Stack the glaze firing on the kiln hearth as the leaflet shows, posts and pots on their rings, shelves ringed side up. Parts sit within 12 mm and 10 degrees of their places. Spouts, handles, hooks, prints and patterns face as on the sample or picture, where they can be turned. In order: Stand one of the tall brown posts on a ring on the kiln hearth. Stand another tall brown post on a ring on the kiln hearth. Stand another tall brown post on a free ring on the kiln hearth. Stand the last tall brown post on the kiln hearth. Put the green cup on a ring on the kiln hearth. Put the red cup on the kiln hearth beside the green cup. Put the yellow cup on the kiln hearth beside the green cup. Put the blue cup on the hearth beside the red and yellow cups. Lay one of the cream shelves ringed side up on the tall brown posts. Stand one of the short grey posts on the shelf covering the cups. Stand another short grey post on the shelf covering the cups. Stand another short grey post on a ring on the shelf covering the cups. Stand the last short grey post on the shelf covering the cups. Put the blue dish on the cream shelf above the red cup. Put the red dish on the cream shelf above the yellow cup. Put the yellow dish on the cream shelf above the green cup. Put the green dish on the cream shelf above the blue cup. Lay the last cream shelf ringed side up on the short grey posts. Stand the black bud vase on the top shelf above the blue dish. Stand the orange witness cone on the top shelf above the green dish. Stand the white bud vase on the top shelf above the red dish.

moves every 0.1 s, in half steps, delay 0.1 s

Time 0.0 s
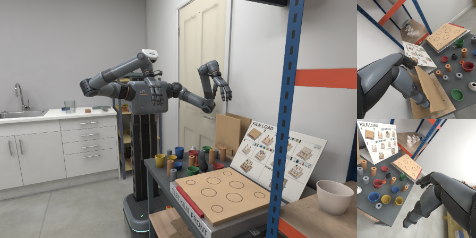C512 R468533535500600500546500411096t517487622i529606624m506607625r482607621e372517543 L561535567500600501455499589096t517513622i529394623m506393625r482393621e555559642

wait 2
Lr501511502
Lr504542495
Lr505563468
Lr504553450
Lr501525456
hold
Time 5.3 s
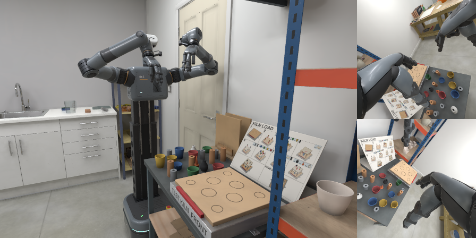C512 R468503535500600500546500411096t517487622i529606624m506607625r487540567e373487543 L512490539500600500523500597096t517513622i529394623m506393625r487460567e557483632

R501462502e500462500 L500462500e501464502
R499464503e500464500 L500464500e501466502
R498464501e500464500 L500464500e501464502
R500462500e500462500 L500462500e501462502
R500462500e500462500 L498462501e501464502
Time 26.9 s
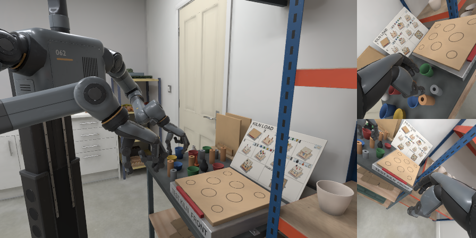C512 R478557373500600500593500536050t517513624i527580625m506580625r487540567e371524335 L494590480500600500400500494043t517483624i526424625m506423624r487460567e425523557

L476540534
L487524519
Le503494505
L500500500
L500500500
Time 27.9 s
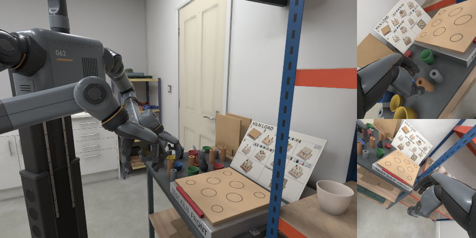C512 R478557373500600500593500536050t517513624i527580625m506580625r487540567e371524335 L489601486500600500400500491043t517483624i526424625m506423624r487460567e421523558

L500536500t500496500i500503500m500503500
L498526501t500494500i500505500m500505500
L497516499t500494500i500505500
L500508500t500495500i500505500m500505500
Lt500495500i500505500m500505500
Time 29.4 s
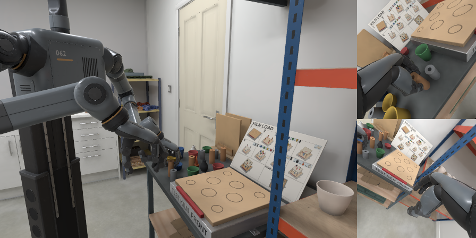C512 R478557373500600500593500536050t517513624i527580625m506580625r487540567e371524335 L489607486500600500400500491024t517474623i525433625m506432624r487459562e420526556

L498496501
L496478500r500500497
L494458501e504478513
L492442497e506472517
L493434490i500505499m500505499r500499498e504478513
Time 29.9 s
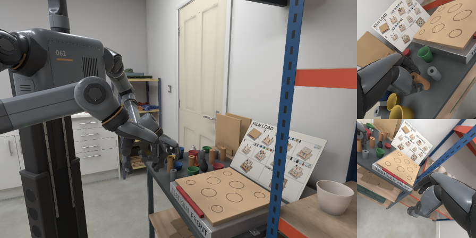C512 R478557373500600500593500536050t517513624i527580625m506580625r487540567e371524335 L488599486500600500400500491024t517474623i525433625m506432624r487460558e420522559

L502440477t501489497e513498500
L517452461t501488497i500506498m500506498r500499499e527518487
L536468441t501487497r500498499
L550478425i499507498
L558484412
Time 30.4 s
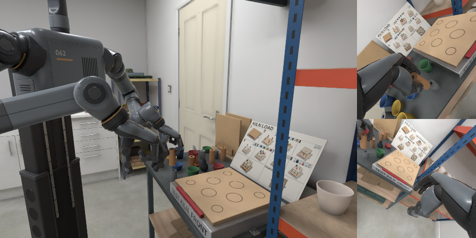C512 R478557373500600500593500536050t517513624i527580625m506580625r487540567e371524335 L494587473500600500400500491024t517473623i525433624m506432624r486457556e429530552

L560488407m500506498
L555492407t502489498i500506499e571548417
L548492410t502487497e566536420
L540494421e551526427
L533498435e539516437
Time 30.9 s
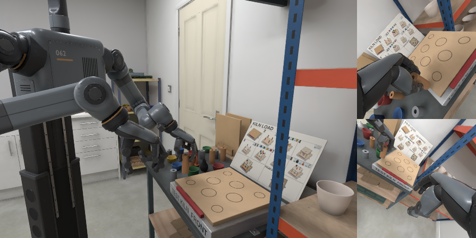C512 R478557373500600500593500536050t517513624i527580625m506580625r487540567e371524335 L508585449500600501400500491024t517473623i525433625m506432624r486457556e446542529

L523510456e524510457
L513518476
L505514491t501490497m500505498
L501504497t501491498i500505499
Lt501492498
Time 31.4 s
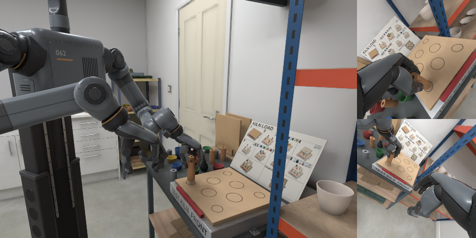C512 R478557373500600500593500536050t517513624i527580625m506580625r487540567e371524335 L512588442500600500400500491024t517473623i525433625m506432624r486457556e450544522

Lm500504499
hold
hold
L498506501
L498514501
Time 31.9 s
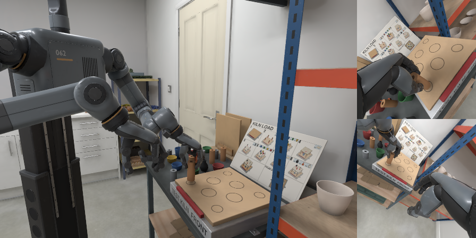C512 R478557373500600500593500536050t517513624i527580625m506580625r487540567e371524335 L512589442500600500400500491024t517474623i525433625m506432625r486457556e449544523

L498514501
L497510499t500493499i500503499m500503499
L499506498t500498500i500501500m500501500
L500504500t500501500i500499500m500499500
Lt500501500m500498500
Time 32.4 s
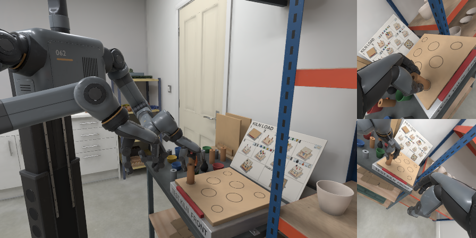C512 R478557373500600500593500536050t517513624i527580625m506580625r487540567e371524335 L511591441500600500400500491026t517475624i525433625m506432625r486457556e449545522

Lt500502500i500498500m500498500
Lt500502500i500497500m500497500
Lt500505500i501493500m500495500r500501502
Lt500505500r500502506
Lr500503506
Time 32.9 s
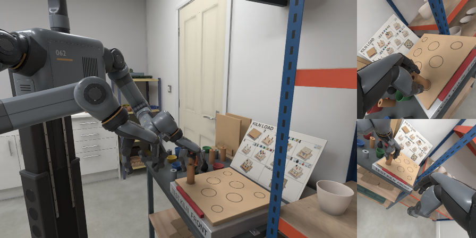C512 R478557373500600500593500536050t517513624i527580625m506580625r487540567e371524335 L511592442500600500400500491037t517479624i526426625m506426625r487458558e449545522

Li500499500r500502507
L501486502500496500500r500501505
L501464502500494500500r500500504
L501454506500490500500
L500460518500486500500
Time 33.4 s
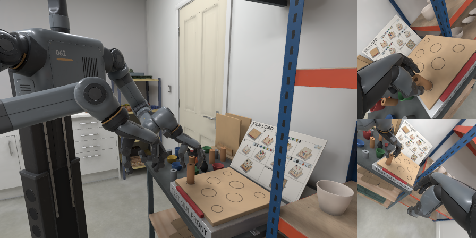C512 R478557373500600500593500536050t517513624i527580625m506580625r487540567e371524335 L511585442500600500401500486039t517481624i526425625m506425625r487460566e449545522

L501472535500482500500t500502500i500498500m500498500e495496513
L504486556500478500500e489494523
L505498575501472502500i500499500e477496531
L504506587501468502500e470496534
L506510595500466500500
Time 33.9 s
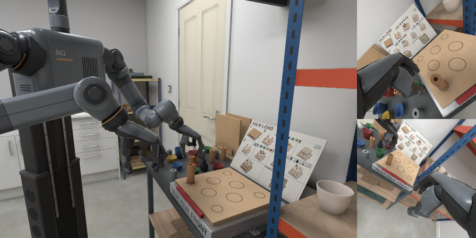C512 R478557373500600500593500536050t517513624i527580625m506580625r487540567e371524335 L513582459500600500407500463043t517483624i526424625m506423625r487460566e444544529

L506510597500466500500
L506512597502466499500
L506514597502464499500e471492527
L507518594500464500500e474492524
L507520590500466500500e473494517
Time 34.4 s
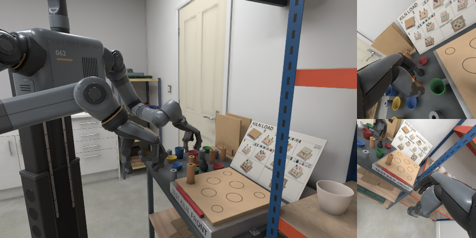C512 R478557373500600500593500536050t517513624i527580625m506580625r487540567e371524335 L515586486500600499424499435043t517483624i526424625m506423625r487460566e435542537

L504526578502470499500e478498510
L503536563503472501500e486502502
L504540540500478500500
L501544520500484500500
L500532509502490499500
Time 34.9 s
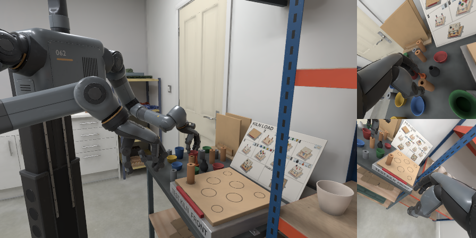C512 R478557373500600500593500536050t517513624i527580625m506580625r487540567e371524335 L516596501500600499442499419043t517483624i526424625m506423625r487460566e431543537

L501512502
L500502500500500500500
hold
hold
L500502500
L500516500
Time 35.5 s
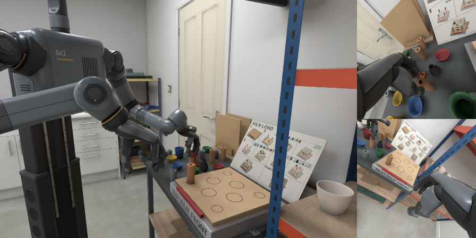C512 R478557373500600500593500536050t517513624i527580625m506580625r487540567e371524335 L516597501500600500443500418043t517483624i526424625m506423625r487460566e431543537

L499532498
L500538500
L500536500t500496500i500503500m500503500
L500526500t500494500i499505500m500505500
L500514500i499505500m500505500
